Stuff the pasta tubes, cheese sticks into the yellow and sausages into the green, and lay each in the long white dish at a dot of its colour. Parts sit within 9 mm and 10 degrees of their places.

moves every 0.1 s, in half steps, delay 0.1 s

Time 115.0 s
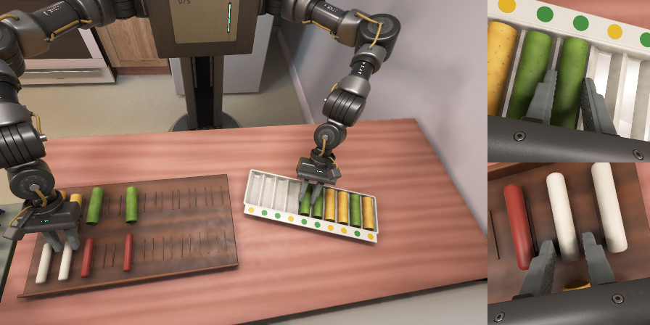C560 R406675281507587451401500486030e375599369 L568674319489582444402500520027e604597409

hold
R500500500500500500484 L500500500500500500505
hold
hold
hold
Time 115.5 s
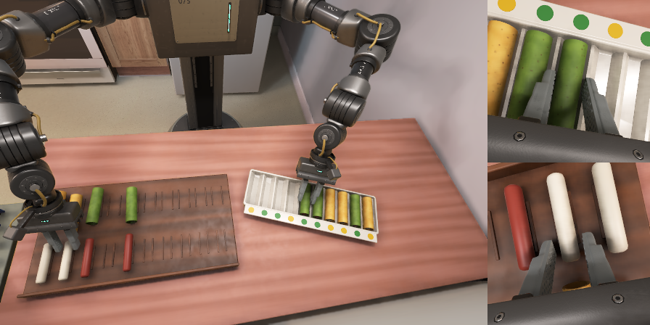C560 R406675281507587451401500486030e375599369 L568674319489582444402500520032e604597409

hold
hold
R500494500
R500482500
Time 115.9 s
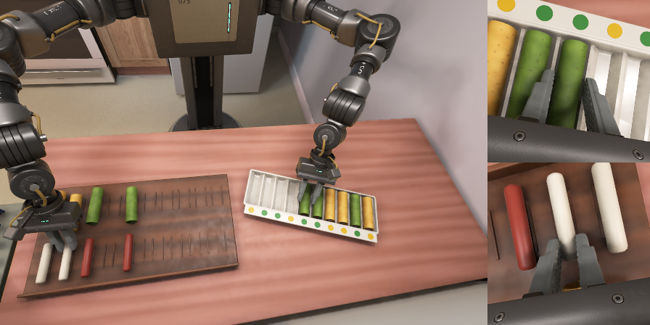C560 R406675281507587451401500486017e375599369 L568674319489582444402500520032e604597409

R501462508 L500494500
R502442524 L502484501
R500444553 L500464500
R498466589 L499444502
